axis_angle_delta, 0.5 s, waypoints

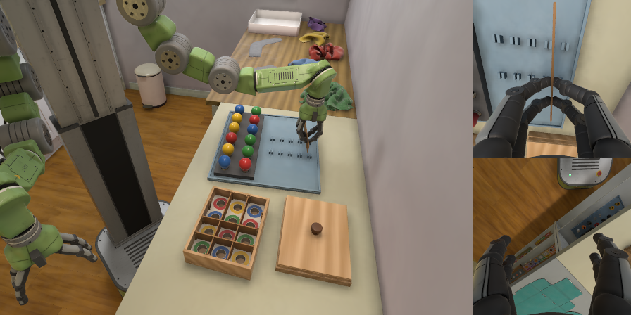R 459 -292 148, 0 0 -100, 0 100 0, 126, tips 18 -74 147, 18 74 147, -18 74 147, -18 -74 147. L 468 574 100, 0 0 -100, 70 71 0, 0, tips 18 6 145, 18 -6 146, -18 -6 145, -18 6 145. Base. Camera 958 -186 784, -56 48 -67, 64 77 0

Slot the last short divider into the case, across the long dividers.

right position: 0.0 -0.1 0.0; rotation: 0.97 0.25 -0.06 0.1
left position: 0.6 -7.0 3.0; rotation: -0.07 -0.02 -1.00 16.1; thumb: 0.0 -3.0 -2.1; index: 0.0 4.3 -3.5; middle: 0.0 4.2 -3.4; ring: 0.0 -4.2 -3.4
base: 0.0 0.0 0.0
